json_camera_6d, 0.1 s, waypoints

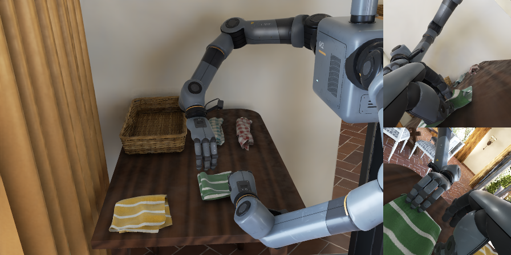R 47 104 1149, 4 97 24, 19 23 -96, 40, tips 17 19 124, 26 75 125, 6 75 125, -15 75 121. L 147 182 1122, -2 36 93, 9 93 -36, 0, tips 17 -43 122, 25 -60 124, 6 -59 126, -13 -54 121. Base. Camera 648, -4 -92 -40
{"right": {"position": [0.047, 0.104, 1.149], "rotation": [0.981, -0.085, 0.173, 0.188, 0.226, -0.956], "gripper": 0.040, "thumb": [0.017, 0.019, 0.124], "index": [0.026, 0.075, 0.125], "middle": [0.006, 0.075, 0.125], "ring": [-0.015, 0.075, 0.121]}, "left": {"position": [0.147, 0.182, 1.122], "rotation": [0.996, -0.076, 0.055, 0.090, 0.928, -0.360], "gripper": 0.000, "thumb": [0.017, -0.043, 0.122], "index": [0.025, -0.060, 0.124], "middle": [0.006, -0.059, 0.126], "ring": [-0.013, -0.054, 0.121]}, "base": [0.000, 0.000, 0.000]}

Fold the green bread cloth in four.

{"right": {"position": [0.049, 0.103, 1.151], "rotation": [0.981, -0.079, 0.176, 0.190, 0.224, -0.956], "gripper": 0.040, "thumb": [0.017, 0.018, 0.124], "index": [0.026, 0.074, 0.125], "middle": [0.006, 0.075, 0.124], "ring": [-0.015, 0.075, 0.121]}, "left": {"position": [0.146, 0.182, 1.123], "rotation": [0.996, -0.075, 0.055, 0.090, 0.928, -0.360], "gripper": 0.000, "thumb": [0.021, -0.068, 0.109], "index": [0.024, -0.046, 0.119], "middle": [0.006, -0.048, 0.121], "ring": [-0.013, -0.054, 0.121]}, "base": [0.000, 0.000, 0.000]}
